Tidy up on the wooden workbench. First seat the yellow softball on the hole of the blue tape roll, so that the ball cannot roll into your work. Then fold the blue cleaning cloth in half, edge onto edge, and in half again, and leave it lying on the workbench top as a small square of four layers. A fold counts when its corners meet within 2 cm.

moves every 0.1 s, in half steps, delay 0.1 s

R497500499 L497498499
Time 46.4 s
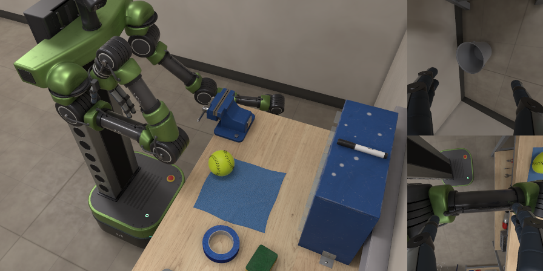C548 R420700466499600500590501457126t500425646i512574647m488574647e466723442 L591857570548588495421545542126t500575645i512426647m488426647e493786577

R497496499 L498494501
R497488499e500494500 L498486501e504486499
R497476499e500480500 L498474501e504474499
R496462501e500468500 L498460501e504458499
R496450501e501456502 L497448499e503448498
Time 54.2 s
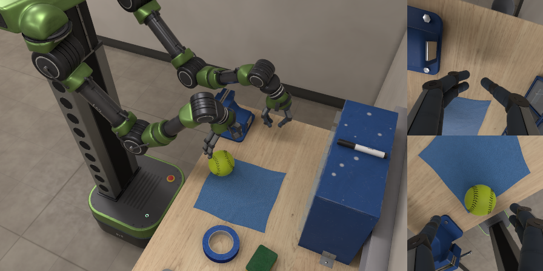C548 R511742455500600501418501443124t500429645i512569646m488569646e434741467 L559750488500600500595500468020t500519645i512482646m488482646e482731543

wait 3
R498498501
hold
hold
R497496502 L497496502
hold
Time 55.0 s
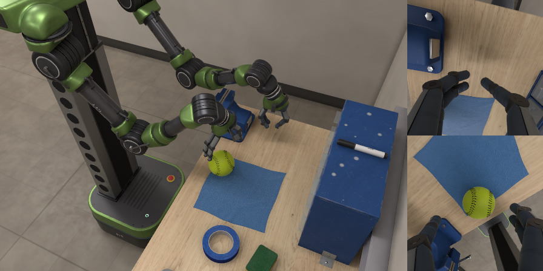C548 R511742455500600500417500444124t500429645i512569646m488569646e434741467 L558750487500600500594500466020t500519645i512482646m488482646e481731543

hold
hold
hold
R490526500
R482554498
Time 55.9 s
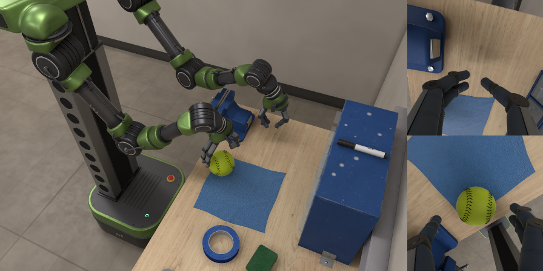C548 R509756454500600500417500444118t500431646i512566647m488566647e425747470 L558750487500600500594500466020t500519645i512482646m488482646e481731543

R497558502t500511500i500488500m500488500
R497530502t500511500i500488500m500488500
Rt500501500i500499500m500499500
Rt500506501i500496501m500497501
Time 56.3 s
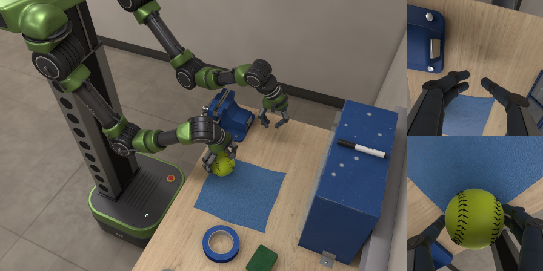C548 R508765454500600500417500444093t500444646i512554646m488553647e422749471 L558750487500600500594500466020t500519645i512482646m488482646e481731543

Rt500513501i500491501m500492501
Rt500518501i500487501m500487501
hold
Rt500518500i500484500m500486500
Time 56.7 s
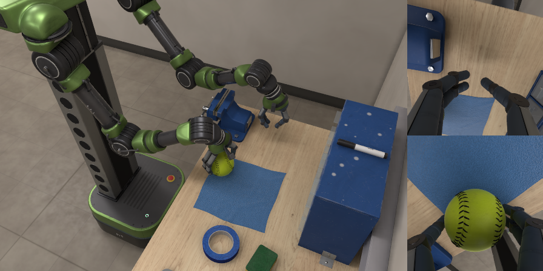C548 R508766454500600500417500444090t500446646i512553647m488552647e421749471 L558750487500600500594500466020t500519645i512482646m488482646e481731543

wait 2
R499472491m500486500
R498446479500502500500
R498422448500510500500
R495416419500518500500
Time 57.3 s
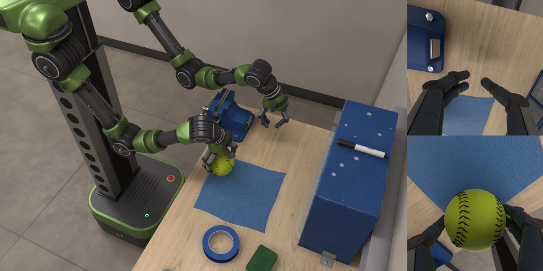C548 R508761452500600500417500444090t500446646i512553647m488552647e422748471 L558750487500600500594500466020t500519645i512482646m488482646e481731543

R494434388500528500500
R492458368500534500500
R491478356498540501500
R492488350498542501500
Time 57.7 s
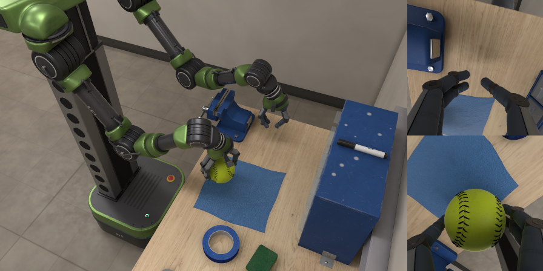C548 R508752435500600501410500457090t500446646i512553647m488552647e428744463 L558750487500600500594500466020t500519645i512482646m488482646e481731543

R492492350498542501500
R493494352500542500500
R493492352499542498500
R493494352497542499500
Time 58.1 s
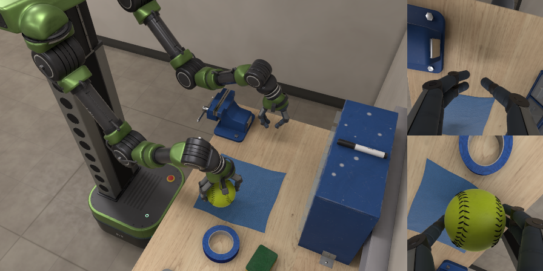C548 R507751408499600501402500482090t500446646i512553647m488552647e430737450 L558750487500600500594500466020t500519645i512482646m488482646e481731543

R492506358497538499500
R492518368497532499500
R493532394497522499500
R495538421
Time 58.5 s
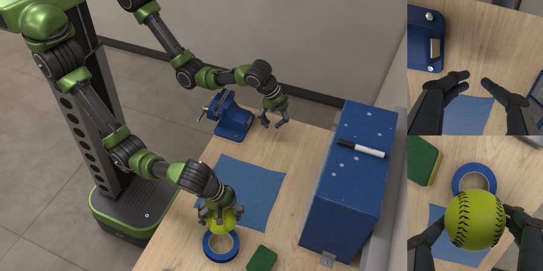C548 R506753388500600501400500499090t500446646i512553647m488552647e431733442 L558750487500600500594500466020t500519645i512482646m488482646e481731543

R497530456
R498516482499502498500
hold
R498498501
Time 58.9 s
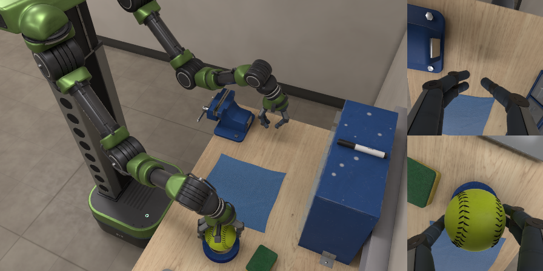C548 R506758380500600500400500503090t500446646i512553647m488552647e430730438 L558750487500600500594500466020t500519645i512482646m488482646e481731543

hold
hold
R499510506t500528498i500477499m500478499
R499524506t500538494i500469497m500470497
R498534508t500539494i500468497m500469497
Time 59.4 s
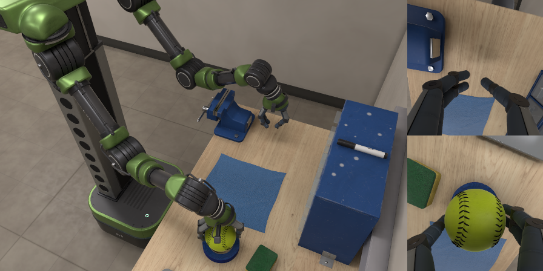C548 R506759380500600500400500503089t500447646i512553647m488552647e430731439 L558750487500600500594500466020t500519645i512482646m488482646e481731543

R498532508i500467497m500468497
R497522507
Rt500529497i500474498m500475498
R498502504t500510500i500491500m500492500
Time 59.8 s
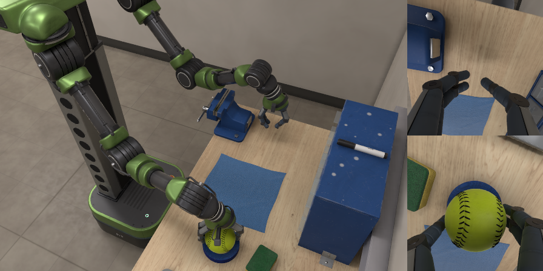C548 R506764380500600500400500503088t500447645i512553647m488552647e429732440 L558750487500600500594500466020t500519645i512482646m488482646e481731543

Rt500499500i500501500m500501500
Rt500499500i500503500m500503500
Rt500498500i500503500m500503500
Rt500497500i500504500m500504500
Rt500490500i500508500m500509500
Rt500492500i500506500m500507500
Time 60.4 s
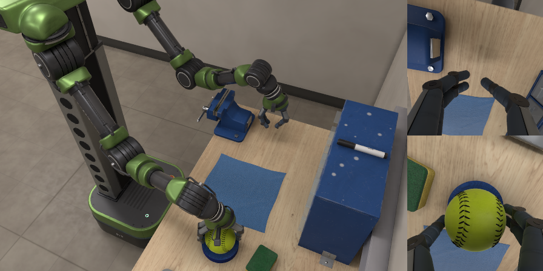C548 R506764380500600500400500503098t500442645i512558647m488557647e429732440 L558750487500600500594500466020t500519645i512482646m488482646e481731543

Rt500495500
Rt500499500
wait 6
R501474504 L489502488500502500500
R501450504 L477506474
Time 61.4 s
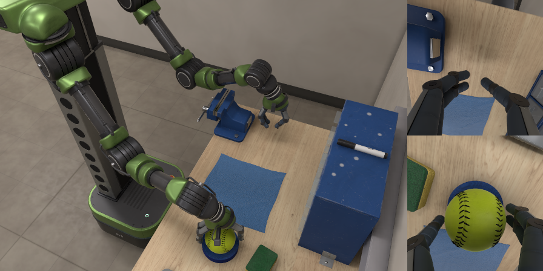C548 R506764380500600500400500503110t500435645i512562647m488562647e429732440 L558750487500600500594500466020t500519645i512482646m488482646e481731543

R501422504 L465510456500504500500
R501410509501502502500t500505500i500496500m500497500 L459514448500504500500
R508416529504506502500t500513500i500488500m500489500 L454516440500506500500
R516432552507512503500t500513500i500488500m500489500 L451516436
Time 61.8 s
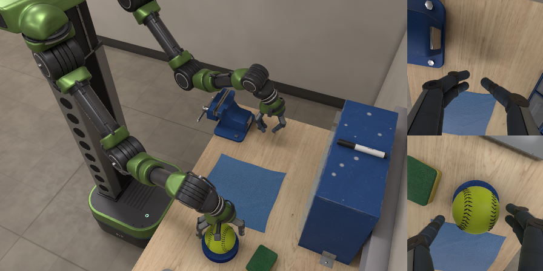C548 R506755381500600500400500503108t500437645i512562647m488562647e431730438 L554751481500600500594500465020t500519645i512482646m488482646e479731541

R526458577511516502500t500513500i500488500m500489500 L450516435500506500500
R531482591514520503500t500513500i500488500m500489500 L449516436
R534504596515520504500t500513500i500488500m500489500 L449518436498504501500
R533522594514518503500t500512500i500488500m500489500 L449522436498504501500
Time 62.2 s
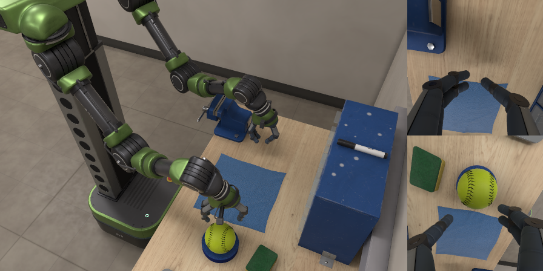C548 R510747392499600506401498512072t500456645i512544647m488546647e435730442 L545755469500600501592500462020t500519645i512482646m488482646e474730535

R530542586511514502500t500512500i500488500m500488500 L453530438498504501500
R525560575508510502500t500512500i500488500m500488500 L459540443500504500500
R520576561t500512500i500488500m500488500 L464550452500504500500
R517584549t500512500i500488500m500488500 L471556462
